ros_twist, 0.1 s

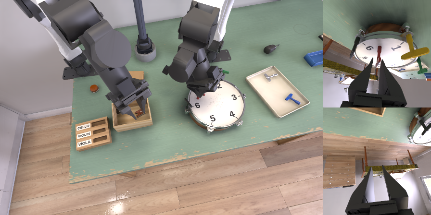R 408 -22 207, 55 36 -75, -53 85 1, 26. L 310 186 105, 36 40 -84, -74 68 0, 20. Camera 596 39 612, -44 1 -90, 11 99 -4

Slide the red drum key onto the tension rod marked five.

right_twist: {linear: {x: 0.000, y: 0.000, z: 0.000}, angular: {x: 0.00, y: 0.00, z: 0.00}}
right_gripper: {position: 0.026}
left_twist: {linear: {x: 0.000, y: 0.000, z: 0.000}, angular: {x: 0.00, y: 0.00, z: 0.00}}
left_gripper: {position: 0.009}
